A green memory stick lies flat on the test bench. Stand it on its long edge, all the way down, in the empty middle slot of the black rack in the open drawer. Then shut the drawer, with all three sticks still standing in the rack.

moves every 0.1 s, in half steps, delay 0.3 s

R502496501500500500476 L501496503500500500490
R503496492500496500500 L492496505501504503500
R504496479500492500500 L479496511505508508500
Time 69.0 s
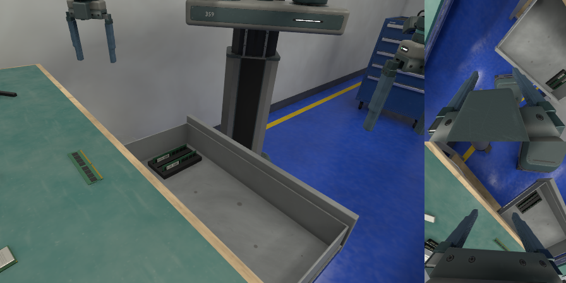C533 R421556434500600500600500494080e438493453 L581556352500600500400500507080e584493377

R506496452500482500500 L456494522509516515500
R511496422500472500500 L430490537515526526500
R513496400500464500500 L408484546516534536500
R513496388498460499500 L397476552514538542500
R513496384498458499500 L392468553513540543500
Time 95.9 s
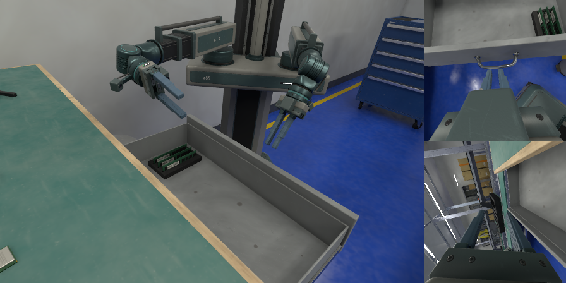C533 R484567388566520427507594532050e457555454 L546607411458583463434500575014e578555459

R501548503e500544500 L499552502e498544496
R501542503e500544500 L501546503e500544500
R502532501e499542502 L501536503e504542505
L502518501
hold
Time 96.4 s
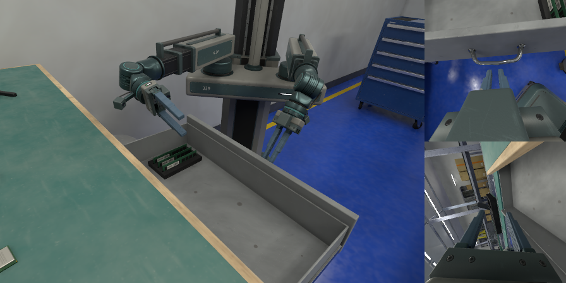C533 R484581388565521428506594533050e457567454 L546619411459584464434500575014e578567458

hold
R501498503
hold
hold
L495498497
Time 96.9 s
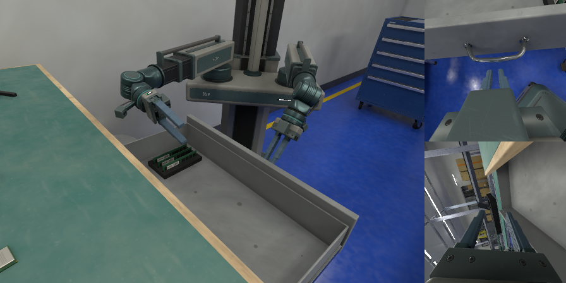C533 R484585388566520427507595532050e457572454 L546624411458583463434500575014e578572459

L489498491
L486498489
L486498489
L487498490
L491498492
L491498495
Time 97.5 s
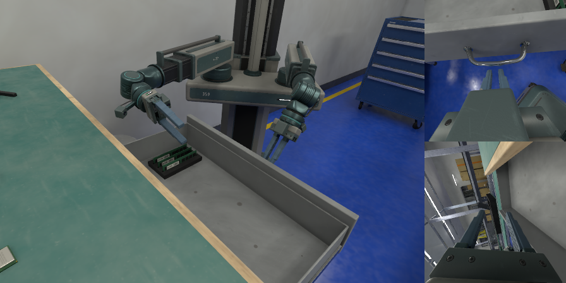C533 R484585388566520427507594532050e457572454 L544624409458583463434500575014e577572457

L489498491
L484498488501500503500
L480496483
L474496477
L468496471
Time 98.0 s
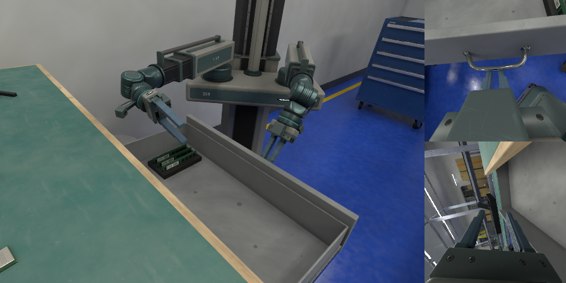C533 R485585388566520427507594532050e457572454 L542624407459583463434500575014e575572455

L462496467
L456496461
L448494454
L443494448
L439494446
